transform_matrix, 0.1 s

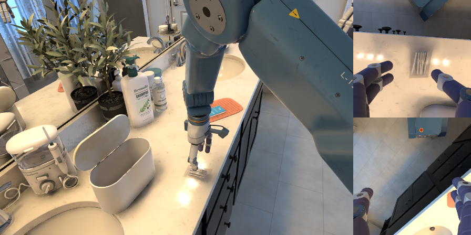R 544 -225 1238, 0 0 -100, 0 100 0, 126, tips 0 -75 146, 12 74 147, -12 74 147. L 503 329 967, 3 -2 -100, -72 70 -3, 63, tips 0 41 145, 12 -39 147, -12 -39 147. Camera 19 533 1493, 78 -23 -58, -33 -94 -7
right matrix: -1.000 0.000 -0.003 0.544 0.000 1.000 0.000 -0.225 0.003 0.000 -1.000 1.238; gripper: 0.126; thumb: 0.000 -0.075 0.146; index: 0.012 0.074 0.147; middle: -0.012 0.074 0.147
left matrix: -0.696 -0.718 0.029 0.503 -0.718 0.695 -0.019 0.329 -0.007 -0.034 -0.999 0.967; gripper: 0.063; thumb: 0.000 0.041 0.145; index: 0.012 -0.039 0.147; middle: -0.012 -0.039 0.147

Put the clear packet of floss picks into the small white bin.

right matrix: -1.000 0.000 -0.001 0.545 0.000 1.000 0.000 -0.226 0.001 0.000 -1.000 1.238
left matrix: -0.712 -0.702 0.010 0.492 -0.702 0.712 -0.004 0.339 -0.004 -0.010 -1.000 0.949; thumb: 0.000 0.040 0.146; index: 0.012 -0.040 0.147; middle: -0.012 -0.040 0.147
